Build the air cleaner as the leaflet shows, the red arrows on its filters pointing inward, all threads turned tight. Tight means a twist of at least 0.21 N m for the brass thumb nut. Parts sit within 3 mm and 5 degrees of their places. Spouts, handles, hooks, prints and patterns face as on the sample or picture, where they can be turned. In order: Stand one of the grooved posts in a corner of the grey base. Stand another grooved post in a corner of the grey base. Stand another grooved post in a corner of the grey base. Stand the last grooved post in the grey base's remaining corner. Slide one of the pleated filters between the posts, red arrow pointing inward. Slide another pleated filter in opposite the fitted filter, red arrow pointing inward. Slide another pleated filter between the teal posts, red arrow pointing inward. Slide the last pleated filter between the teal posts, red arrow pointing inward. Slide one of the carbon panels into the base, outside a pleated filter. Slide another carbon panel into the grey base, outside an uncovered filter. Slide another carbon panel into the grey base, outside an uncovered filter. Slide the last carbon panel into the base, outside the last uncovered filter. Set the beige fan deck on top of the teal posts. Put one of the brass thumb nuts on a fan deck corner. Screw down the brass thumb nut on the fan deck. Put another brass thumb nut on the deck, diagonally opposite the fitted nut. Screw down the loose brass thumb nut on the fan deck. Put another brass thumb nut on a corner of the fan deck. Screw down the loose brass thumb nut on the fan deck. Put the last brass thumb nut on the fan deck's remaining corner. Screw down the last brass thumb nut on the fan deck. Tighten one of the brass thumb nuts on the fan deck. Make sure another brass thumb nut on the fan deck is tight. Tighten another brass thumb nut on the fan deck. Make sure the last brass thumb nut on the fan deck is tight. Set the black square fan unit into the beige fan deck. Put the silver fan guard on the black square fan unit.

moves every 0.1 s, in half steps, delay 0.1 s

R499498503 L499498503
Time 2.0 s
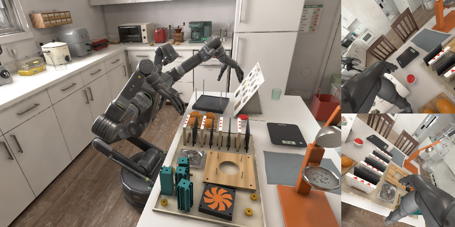C528 R495613469500600500593500462096t515488623i521606624m504606625r487607622l472604602e428614438 L578604532500600500407500537096t515512623i521394624m504394625r487393622l472396602e559584616

R497494503 L497492503
R495484504499500498500e502490499 L495482504499500498500e503502492
R495470504e500478500 L493468505e502496490
R495460504e494464502 L493458505e498484490
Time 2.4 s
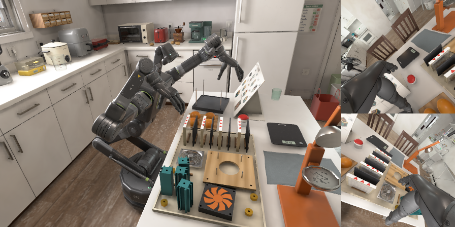C528 R495610469501600500593499462096t515488623i521606624m504606625r487607622l472604602e428612438 L578600532501600500407501538096t515512623i521394624m504394625r487393622l472396602e559583615

R495452504e493454505 L495452504e493474490
R497442503e495448504 L497442503e489468489
R499442503499500498500e500448504 L499442503499500498500e488468488
R499450503e495454504 L501450502e490468491
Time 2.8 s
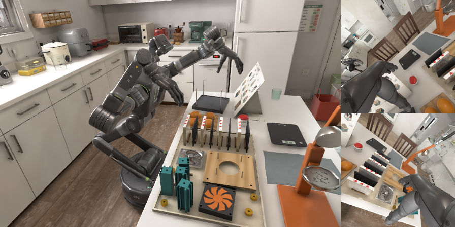C528 R494600470501600500593499462096t515488623i521606624m504606625r487607622l472604602e427602439 L577589533501600500407501537096t515512623i521394624m504394625r487393622l472396602e557577613

R499452503e493452505 L501452502e486464493
R499454503e492452506 L499456503e487464495
R499454503e493454505 L499456503e487466495
R499458503e493458505 L499458503e489468494
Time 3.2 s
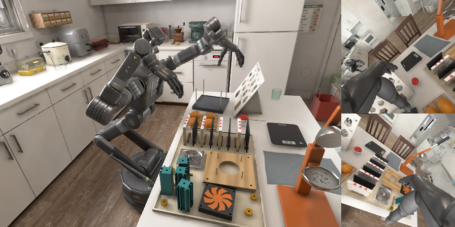C528 R494589470501600500593499463096t515488623i521606624m504606625r487607622l472604602e426593440 L577579532501600500407501538096t515512623i521394624m504394625r487393622l472396602e554570612

R501458502e493456505 L501460502e489466496
R502452504e493452505 L499454503e487462495
R500454504e493452505 L499456503e487464495
R499458503e495458504 L500458504e489468494
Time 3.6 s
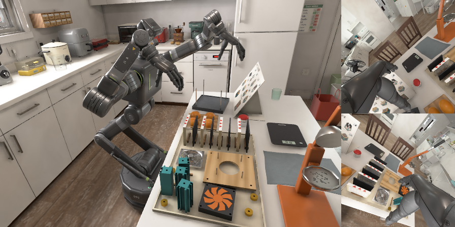C528 R495581470501600500593499463096t515488623i521606624m504606625r487607622l472604602e425583441 L577571532501600500407501537096t515512623i521394624m504394625r487393622l472396602e552562611

R501462502e497464503 L502464504e491470493
R501462502e499464503 L501462502501500502500e491470493
R501460502e497460503 L501460502e491466493
R499452503501500502500e497454503 L499454503e488462492
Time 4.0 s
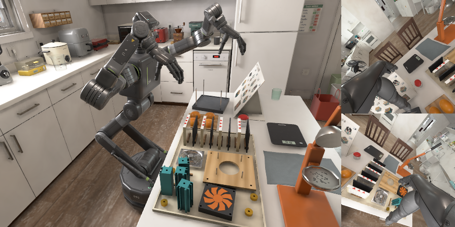C528 R495574469501600500593499462096t515488623i521606624m504606625r487607622l472604602e424576441 L578564532500600500407500538096t515512623i521394624m504394625r487393622l472396602e550556610

R499458503e497458503 L499460503e491468493
R499458503e502462504 L501460502e492472491
R501462502e501466502 L503462503e492472492
R501458502e503464503 L501460502e493472490
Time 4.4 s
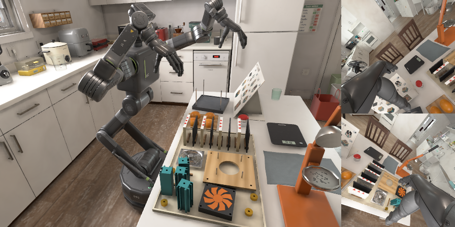C528 R495566469500600500593500463096t515488623i521606624m504606625r487607622l472604602e425568442 L578556532500600500407500538096t515512623i521394624m504394625r487393622l472396602e548549608

R502462504e499464503 L501464502e494474492
R502470504e496468502 L501472502e496482491
R501482502e500484500 L502484504e500496489
Le501506491
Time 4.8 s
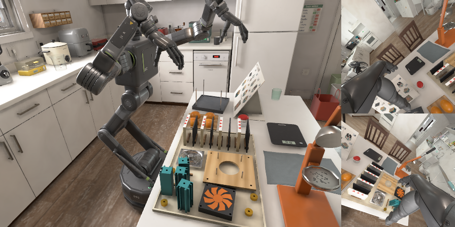C528 R495560469500600500593500463096t515488623i521606624m504606625r487607622l472604602e425562442 L578551532500600500407500537096t515512623i521394624m504394625r487393622l472396602e547546607

L499498503501500502500
hold
hold
hold
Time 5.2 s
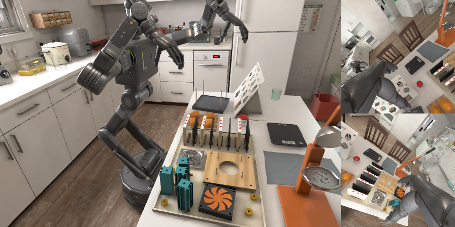C528 R496560469500600500593500462096t515488623i521606624m504606625r487607622l472604602e425562442 L578551532499600501407499538096t515512623i521394624m504394625r487393622l472396602e547547606

R482504493498506501500
R464514476498512501500
R446524460500518500500
R436528451500522500500
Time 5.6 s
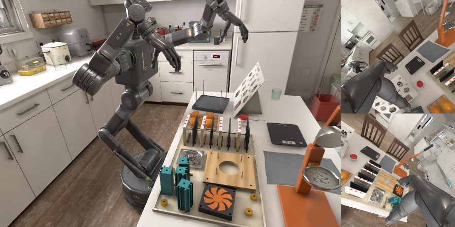C528 R490563464500600500590500456096t515488623i521606624m504606625r487607622l472604602e415564443 L578551532499600501407499538096t515512623i521394624m504394625r487393622l472396602e547547606

R429532446500524500500
R428532444500524500500
R430532448500524500500
R435530450498522501500e402502551
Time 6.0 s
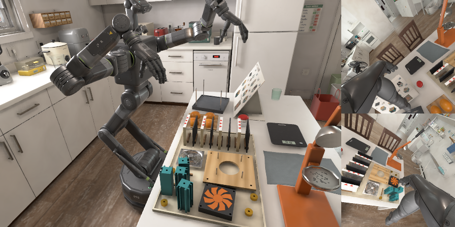C528 R475570453500600500581500441096t515488623i521606624m504606625r487607622l472604602e391564451 L578551532500600501407499538096t515512623i521394624m504394625r487393622l472396602e547547606

R445524458498518501500e426504545
R458518468500514500500e447498538
R478510483500510500500e472500521
Re488502507
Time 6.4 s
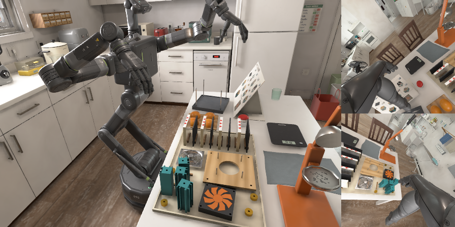C528 R466575445500600500574500433096t515488623i521606624m504606625r487607622l472604602e379564459 L578550532500600501407499538096t515512623i521394624m504394625r487393622l472396602e547547606

hold
hold
hold
hold
R501496502
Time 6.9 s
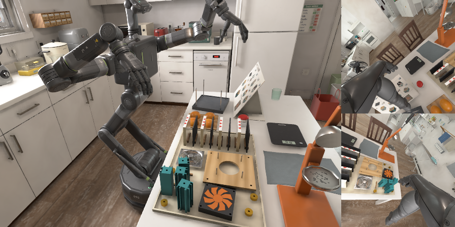C528 R466575445500600500574500433096t515488623i521606624m504606625r487607622l472604602e379564459 L578551532500600501407499538096t515512623i521394624m504394625r487393622l472396602e547547606

R502494504
hold
hold
hold
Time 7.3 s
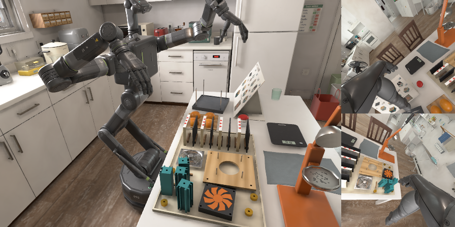C528 R466575446500600500574500433096t515488623i521606624m504606625r487607622l472604602e380564458 L578551532500600501407499538096t515512623i521394624m504394625r487393622l472396602e547546606

B500498499
B502493497
B503484494
B505475491
B506468488
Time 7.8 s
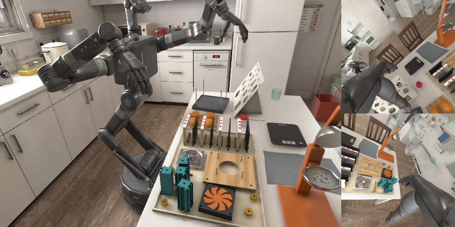C528 R463574441500600499573500432096t515488623i521606624m504606625r487607622l472604602e376564454 L576550525500600500408500539096t515512623i521394624m504394625r487393622l472396602e546546598

B508461485
B509455483
B510449481
B511445480
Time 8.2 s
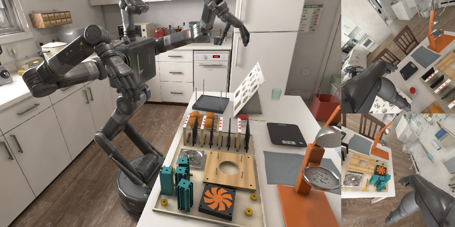C528 R453574420500600500570500428096t515488623i521606624m504606625r487607622l472604602e367564439 L570551499500600501410499543096t515512623i521394624m504394625r487393622l472396602e543546575

B511442479
B511441478
B511441478
B511441478
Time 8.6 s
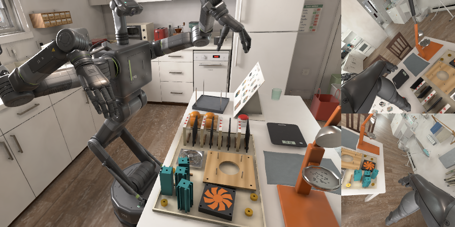C528 R437575395500600500565500424096t515488623i521606624m504606625r487607622l472604602e353564419 L559551466500600501413499549096t515512623i521394624m504394625r487393622l472396602e538546544

B511443479
B510448480
B510451481
B508456484
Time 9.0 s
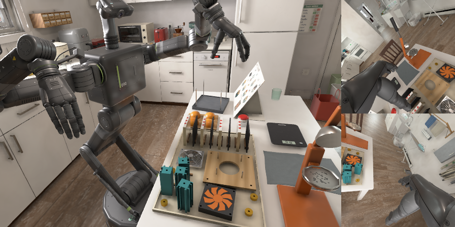C528 R424575375500600500561500420096t515488623i521606624m504606625r487607622l472604602e339564402 L549551440500600501416499554096t515512623i521394624m504394625r487393622l472396602e531547516

B507464487
B506471489
B505479491
B503486495
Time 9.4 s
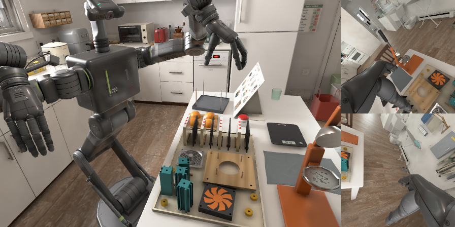C528 R413575362500600500558500418096t515488623i521606624m504606625r487607622l472604602e331564392 L540551421500600501418499557096t515512623i521394624m504394625r487393622l472396602e527547500

hold
hold
hold
hold
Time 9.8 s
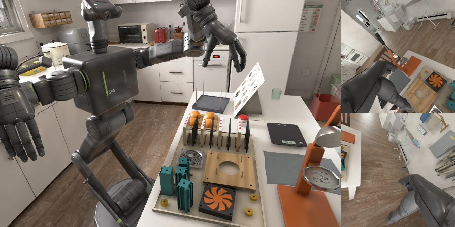C528 R412574360500600500557500418096t515488623i521606624m504606625r487607622l472604602e330564391 L540551420500600501418499557096t515512623i521394624m504394625r487393622l472396602e526547499

hold
L499498498
E509504
E533513
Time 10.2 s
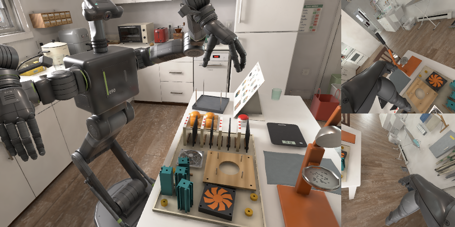C528 R411575360500600500557500418096t515488623i521606624m504606625r487607622l472604602e330564392 L539550419500600501418499557096t515512623i521394624m504394625r487393622l472396602e526546498

E567526
L502500503 E600538
E622547
R501498502 E630550
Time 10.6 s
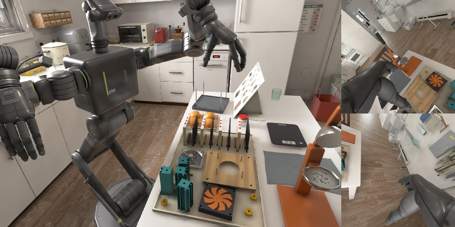C528 R411574360500600500557500418096t515488623i521606624m504606625r487607622l472604602e330564392 L540551419500600501418499557096t515512623i521394624m504394625r487393622l472396602e526547498

E622547
E598537
E562523
hold
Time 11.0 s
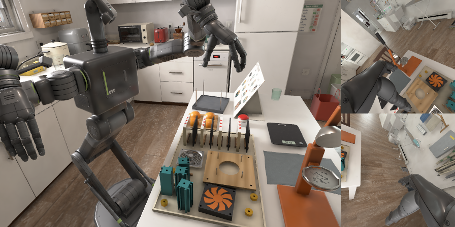C528 R411575360500600500557500418096t515488623i521606624m504606625r487607622l472604602e330564392 L540551419500600501418499557096t515512623i521394624m504394625r487393622l472396602e526547498

hold
hold
hold
hold
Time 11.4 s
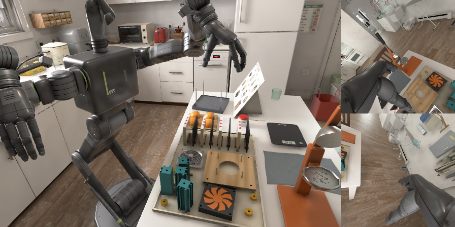C528 R411575360500600500557500418096t515488623i521606624m504606625r487607622l472604602e330564392 L540551419500600501418499557096t515512623i521394624m504394625r487393622l472396602e526547498

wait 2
Lr500501500
Li501500500m501500500r500518501l500505503
Li502500500r501548490l503533506
Li502500500m502500500r502562461l507560489
Lr502543450l507557460
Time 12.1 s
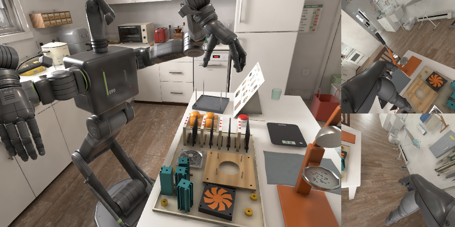C528 R411575360500600500557500418096t515488623i521606624m504606625r487607622l472604602e330564392 L540551419500600501418499557096t515512623i523395624m506394625r489454597l477446601e526547498

Lr501517459l502528455
Lr501502484l500505470
Ll500498489
L498498502t500498501i501505501m500502500r500500496l501500496
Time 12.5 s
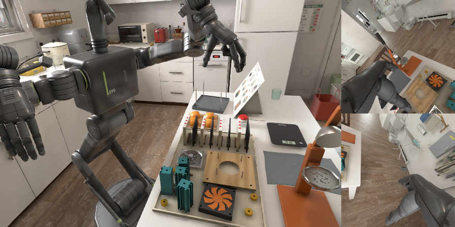C528 R411575360500600500557500418096t515488623i521606624m504606625r487607622l472604602e330564392 L540551419500600501418499557096t515512623i523394624m506394625r490460570l478461561e526547498

L486502499500506500500t500493501i501511501m500508500e500496502
L471510494500512500500t500489501i500514501m500512500e502496509
L459530491500524500500t500487501i500512500m500512500e510500521
L453552490500532500500t500488500i500511500m500512500e517516526
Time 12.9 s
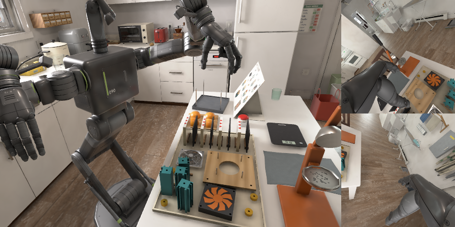C528 R411574360500600500557500418096t515488623i521606624m504606625r487607622l472604602e330564392 L534553418500600501423500564079t515501624i524409626m506405625r490460566l479461560e527546500

L455570492500538502500t500489500i500504500m500511500
L455574490500540502500t500495500i500504500m500505500
L456576488500540502500t500499500i500501500m501500500
L456576488500540500500t500491500i500506500m500503500r500499499l500500499
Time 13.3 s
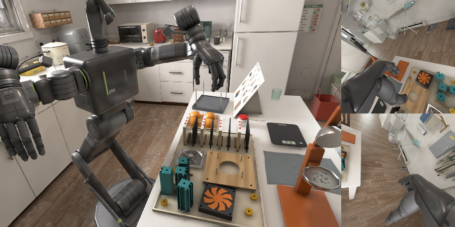C528 R411575360500600500557500418096t515488623i521606624m504606625r487607622l472604602e330564392 L524570415500600501446499584062t515492625i524416626m507414625r490460566l479461560e530556503

L455576490500540500500t500499500i500501500m500502500r500499500l500499500
L455576490500540502500t500493500i500504500m500504500
L455578490500538502500t500502500i500498500m500501500l500500501
L455578490498538502500
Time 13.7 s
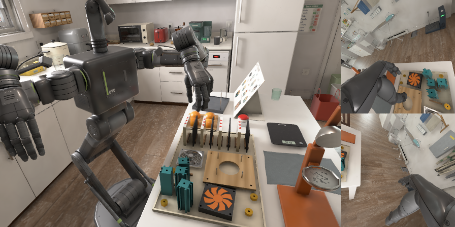C528 R411575360500600500557500418096t515488623i521606624m504606625r487607622l472604602e330564392 L515584413500600501468499595054t515487625i524419626m506417625r490459566l478460560e532567504

L455578490498540500500e500548502
L455578490500540500500
L455576490500540500500
L456578488500540502500
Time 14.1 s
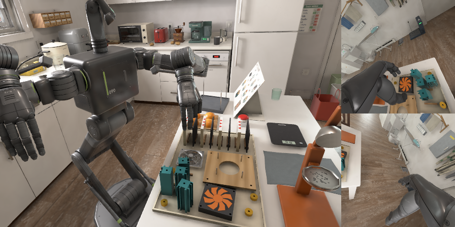C528 R411574360500600500557500418096t515488623i521606624m504606625r487607622l472604602e330564392 L506600410500600501496499600057t515489625i524417626m506417625r490459566l478461560e531577504

L456578488500538502500
L456580488500538500500
L455584490498538500500
L455588490498536502500
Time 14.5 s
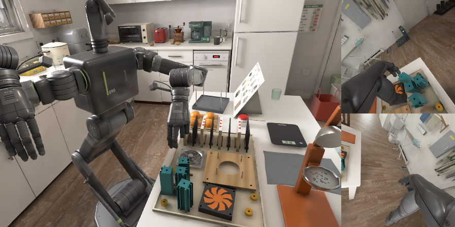C528 R411575360500600500557500418096t515488623i521606624m504606625r487607622l472604602e330564392 L495619407500600500526500596057t515489625i524417626m506417625r490459566l478461560e528588502

L459590491500526502500
L465584490500516500500
L480566496e486530497
L492548500e493520503
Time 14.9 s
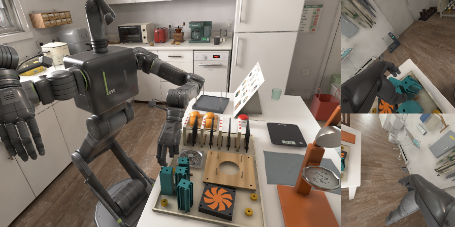C528 R411575360500600500557500418096t515488623i521606624m504606625r487607622l472604602e330564392 L489634405500600500536500593057t515489625i524417626m506417625r490459566l478461560e524597500

L502526502
L502510502
hold
hold
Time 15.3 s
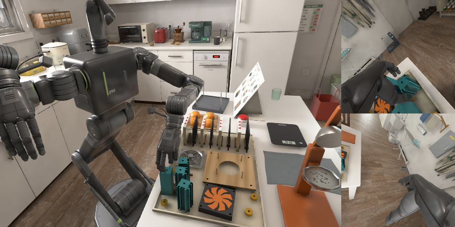C528 R411575360500600500557500418096t515488623i521606624m504606625r487607622l472604602e330564392 L489637406500600500536500593057t515489625i524417626m506417625r490459566l478461560e524598501

hold
hold
hold
L503496503
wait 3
L498510491498488500500
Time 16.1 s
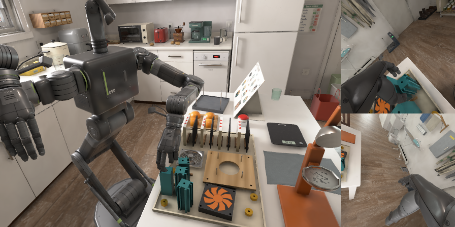C528 R411574360500600500557500418096t515488623i521606624m504606625r487607622l472604602e330564392 L489637406500600500536500593057t515489625i524417626m506417625r490459566l478461560e524598501

L496522483498474500500
L495536485500474502500
L498540491500484500500
L500542498500492500500
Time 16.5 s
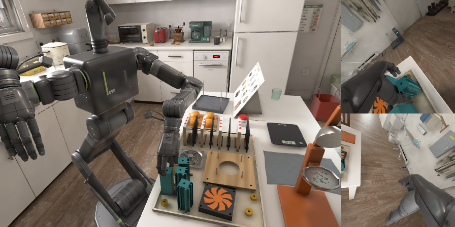C528 R411575360500600500557500418096t515488623i521606624m504606625r487607622l472604602e330564392 L489642403500600500523500597057t515489625i524417626m506417625r490459566l478461560e521602500

L502538502
L502522502
hold
hold
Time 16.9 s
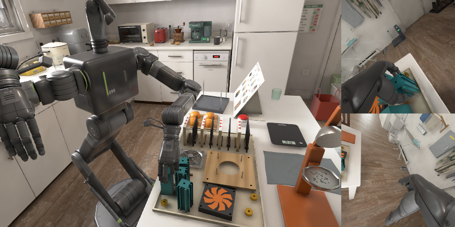C528 R411574360500600500557500418096t515488623i521606624m504606625r487607622l472604602e330564392 L488649403500600500520500598057t515489625i524417626m506417625r490459566l478461560e520605500

hold
L502502502
L502506502
L502506502500498500500
hold
